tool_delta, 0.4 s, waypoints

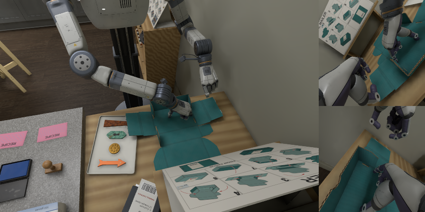R 120 733 474, -2 100 0, 100 2 9, 68, tips 14 -9 123, 16 105 124, 6 44 74, -10 40 66, -21 39 60. L 246 644 551, 26 95 -17, 1 18 98, 21, tips 17 -23 104, 16 -75 108, 6 -43 74, -10 -40 66, -22 -39 59. Base. Camera 747, 1 81 59, 100 -2 0

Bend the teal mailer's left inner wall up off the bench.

R502496474504500498498t501498501i501496501m500500500l500500500 L497497492498509502504t499505502i500500500m500500500r500500500l500500500 B500500500
